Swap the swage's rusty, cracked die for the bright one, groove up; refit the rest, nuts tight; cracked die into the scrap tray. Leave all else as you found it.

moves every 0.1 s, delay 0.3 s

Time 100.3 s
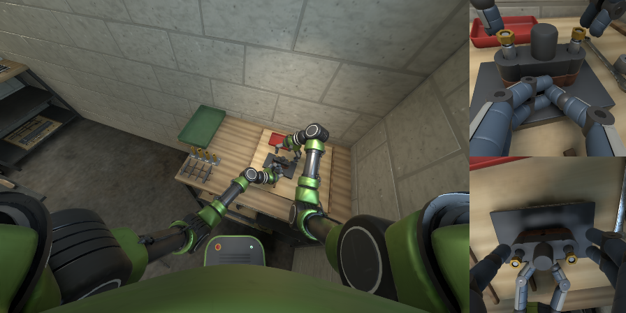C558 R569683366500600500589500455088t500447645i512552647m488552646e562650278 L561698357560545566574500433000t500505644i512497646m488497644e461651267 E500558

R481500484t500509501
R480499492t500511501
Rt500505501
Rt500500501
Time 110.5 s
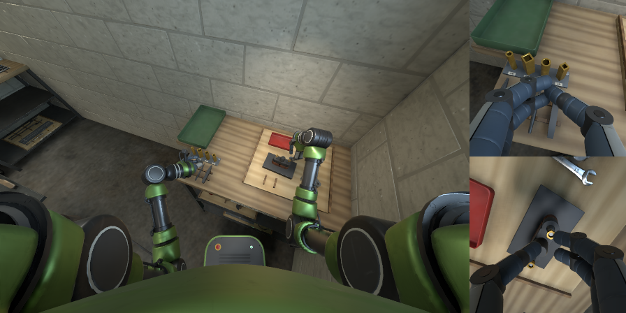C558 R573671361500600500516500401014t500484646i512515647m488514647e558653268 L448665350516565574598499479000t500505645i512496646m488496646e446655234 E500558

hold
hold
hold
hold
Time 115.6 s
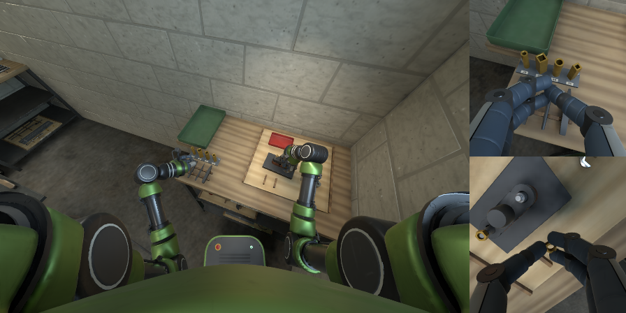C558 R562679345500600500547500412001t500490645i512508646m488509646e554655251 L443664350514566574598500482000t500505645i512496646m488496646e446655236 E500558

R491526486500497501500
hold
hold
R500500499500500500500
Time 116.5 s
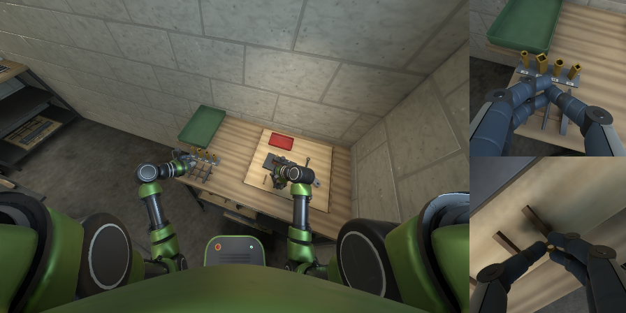C558 R553695332500600500557500418001t500490645i512508646m488509646e551655233 L443664351514566574598500482000t500505645i512496646m488496646e446655236 E500558

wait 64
R500508500
R500516500500499500500
R500519500
R500516499
R500509499
R500504499t500506498i500494498m500493497
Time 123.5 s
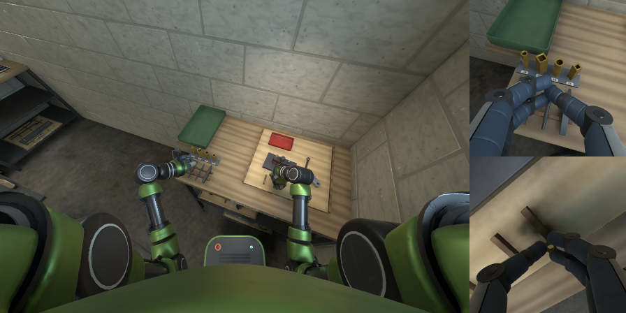C558 R553698332500600500557500418001t500490645i512508646m488509646e551655233 L443664351514566574598500482000t500505645i512496646m488496646e446655236 E500558

hold
hold
Rm500495499
hold
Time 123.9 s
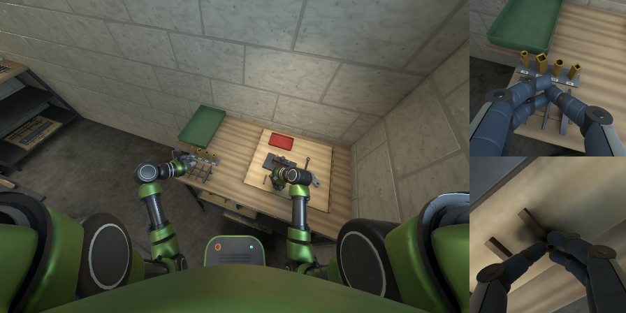C558 R553701332500600500557500418001t500490645i512508646m488508646e551655233 L443664351514566574598500482000t500505645i512496646m488496646e446655237 E500558

hold
hold
hold
hold
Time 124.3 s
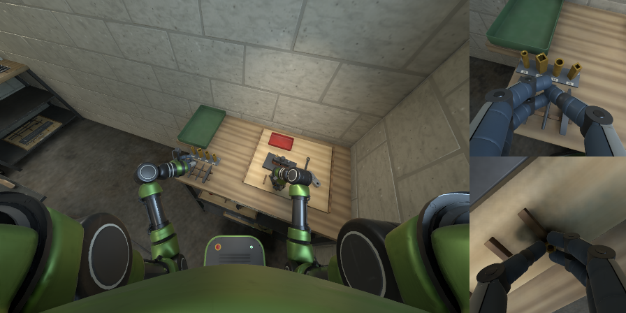C558 R553701332500600500557500418001t500490645i512508646m488508646e551655233 L443664351514566574598500482000t500505645i512496646m488496646e446655237 E500558

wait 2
Rt500505498i500496498m500496499
Rt500502499i500499499m500499499
Rt500499500i500501500m500501500
Rt500498500i500502500m500502500
Rt500497500i500503500m500504501
Rt500496500i500504500m500505501
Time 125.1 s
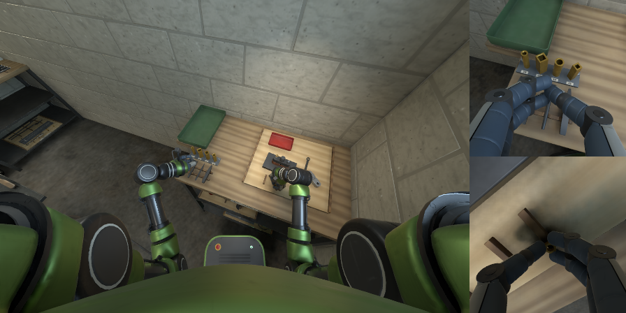C558 R553701332500600500557500418002t500489646i512509646m488509645e551655233 L443664351514566574598500482000t500505645i512496646m488496646e446655236 E500558

Ri500504500m500505501
Rm500506502
Ri500501500m500507502
hold
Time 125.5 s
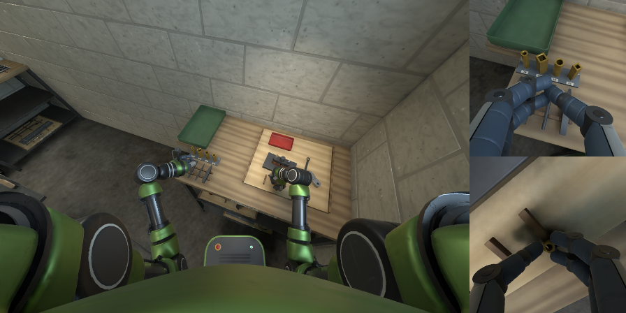C558 R553701332500600500557500418009t500485646i512512646m488510645e551655233 L443664351514566574598500482000t500505645i512496646m488496646e446655236 E500558

R500500498m500508503
R500493498
R501483500i500501500m500501501
R501471510500497500500m500498500
R503463522500493500500
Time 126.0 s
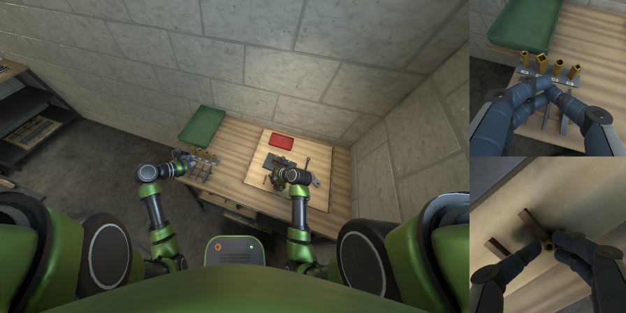C558 R553701332500600500557500418014t500484646i512514646m488516647e551655233 L443664351514566574598500482000t500505645i512496646m488496646e446655236 E500558

R504460537500488500500
R506460548500484500500
R506461555500481500500
R507462558500480500500
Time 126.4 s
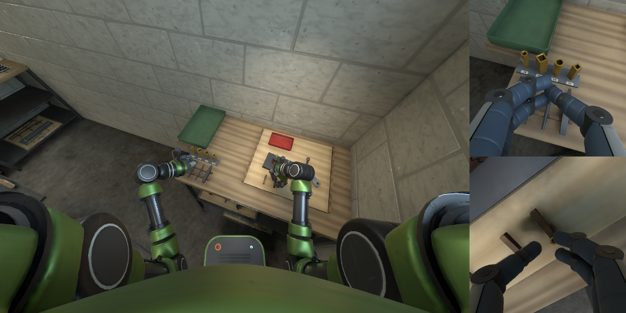C558 R553693336500600500561500420014t500484646i512515646m488515647e552655237 L443664351514566574598500482000t500505645i512496646m488496646e446655237 E500558

R506462557500481500500
R506464553500482500500
R505469544500485500500
R504476533500488500500
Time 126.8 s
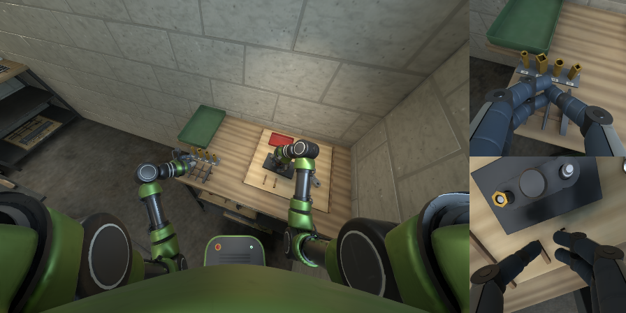C558 R555681353500600500575500434014t500484646i512515646m488515647e555655258 L443664351514566574598500482000t500505645i512496646m488496646e446655236 E500558

R502485520
hold
hold
hold
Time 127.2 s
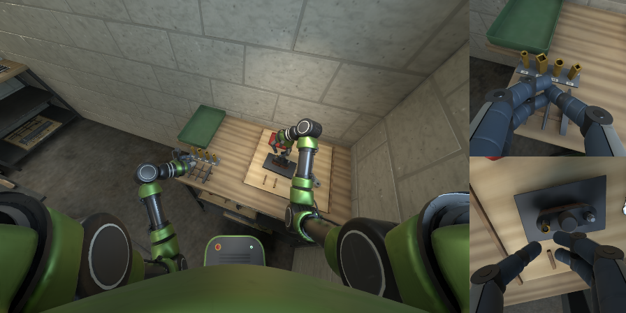C558 R556672366500600499585500447014t500484646i512515646m488515647e558650277 L443664350514566574598500482000t500505645i512496646m488496646e446655236 E500558

R500499499 L500499499
hold
hold
hold
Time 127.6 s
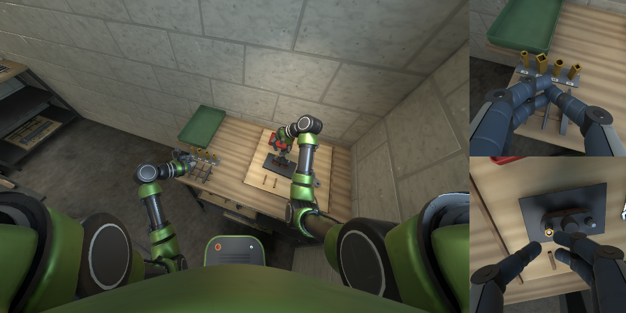C558 R557671368500600499586500448014t500484646i512515646m488515647e559649281 L443664350514566574598500482000t500505645i512496646m488496646e446655236 E500558

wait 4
R500510499501499500500
R500521499
R500528499
R500528499
R500522500
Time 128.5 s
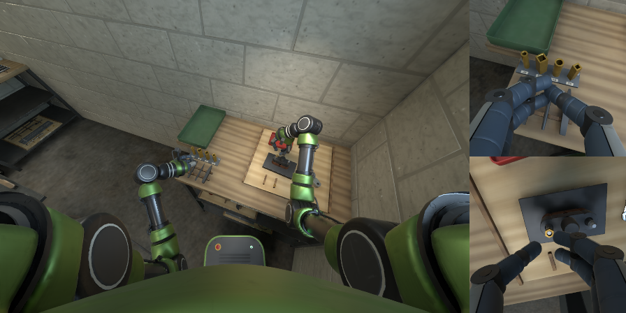C558 R557672368500600500586500449014t500484646i512515646m488515647e559649281 L443664350514566574598500482000t500505645i512496646m488496646e446655236 E500558

R500516499
R500510499
hold
hold
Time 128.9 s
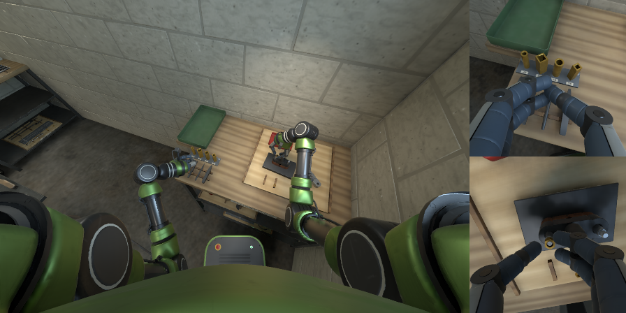C558 R557680368500600500586500449014t500484646i512515646m488515647e558650278 L443664350514566574598500482000t500505645i512496646m488496646e446655236 E500558

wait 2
R500499499
Rt500505500i500497501m500495500
Rt500506500i500496501m500494500
Rt500506500i500495500m500494500
Rt500501499i500494499m500499499
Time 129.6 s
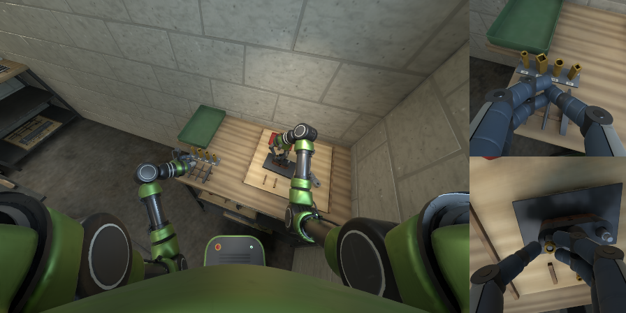C558 R557682368500600500586500449014t500484646i512515646m488515647e558650277 L443664350514566574598500482000t500505645i512496646m488496646e446655236 E500558

Rt500500499i500494499
Ri500494500
Rt500504499i500499499m500496499
Rt500508497i500499498m500494498
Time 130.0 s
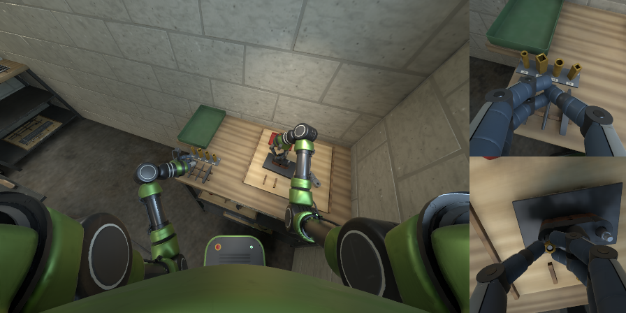C558 R557682368500600500586500449005t500488646i512510647m488511647e558650277 L443664350514566574598500482000t500505645i512496646m488496646e446655236 E500558

Rt500510497i500498498m500492498
Rt500508497i500496498m500493498
Rt500505498i500498499m500495498
Rm500495498
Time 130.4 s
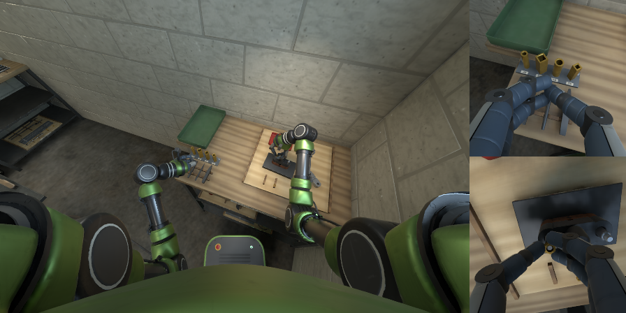C558 R557682368500600500586500449003t500489645i512507646m488511646e558650277 L443664350514566574598500482000t500505645i512496646m488496646e446655236 E500558

hold
R500499499500495500500
R500499499500489500500
R500499499500484500500
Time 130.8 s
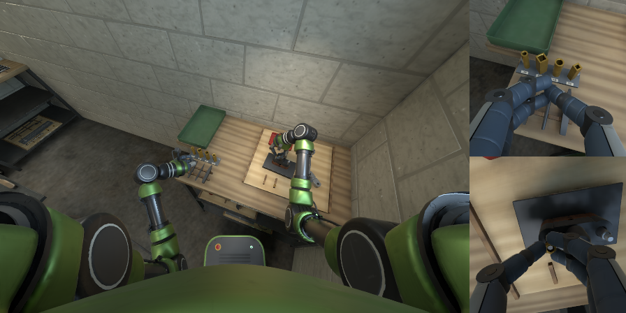C558 R557682368500600500586500449002t500490645i512508646m488510647e558650277 L443664350514566574598500482000t500505645i512496646m488496646e446655236 E500558

R500498499500482500500
R501494499500486500500
R500489498500492500500
R498483494500500500500
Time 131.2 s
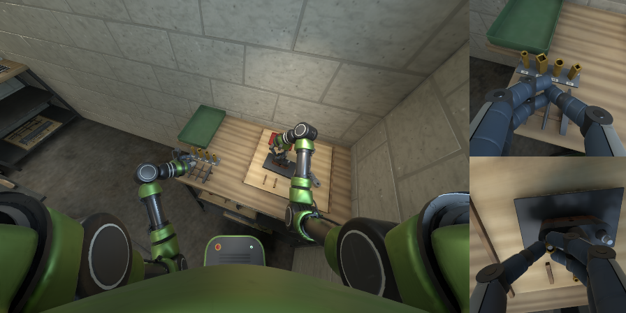C558 R557682368500600500590500456002t500490645i512508646m488510647e559650278 L443664350514566574598500482000t500505645i512496646m488496646e446655236 E500558

R494480488500506500500
R488485477500512500500
R482493467500518500500
R477501459500522500500
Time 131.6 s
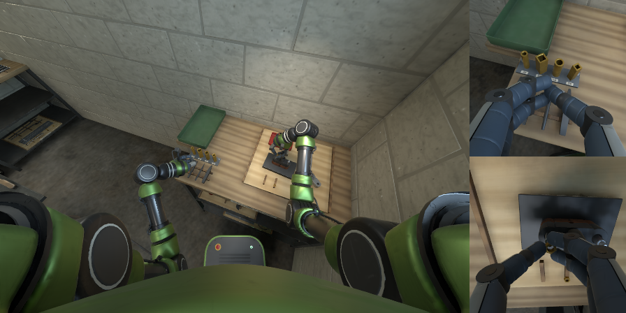C558 R556680368500600500594500467002t500490645i512508646m488510647e559649280 L443664350514566574598500482000t500505645i512496646m488496646e446655236 E500558

R475507456500525500500
R475512455500525500500
R475519456500525500500
R476529457500524500500
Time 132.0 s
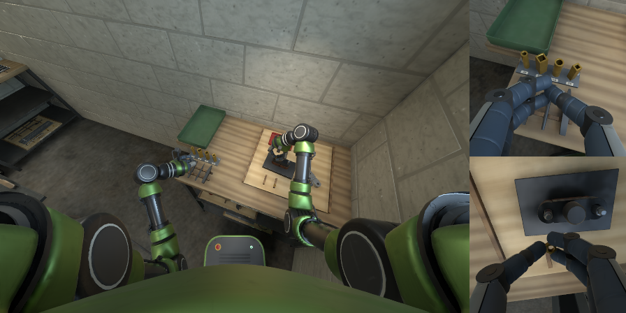C558 R552677360500600500588500452002t500490645i512508646m488510647e556652271 L443664350514566574598500482000t500505645i512496646m488496646e446655236 E500558

R478538460500523500500
R482541467501519500500
R487538475501514500500
R493526485
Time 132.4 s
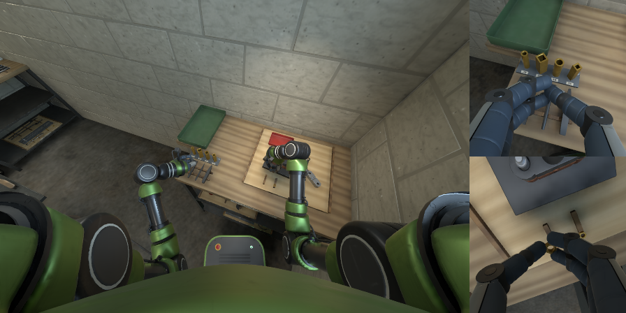C558 R544682346500600500572500430002t500490645i512508646m488510647e553655253 L443664351514566574598500482000t500505645i512496646m488496646e446655236 E500558

hold
R499505497
hold
hold
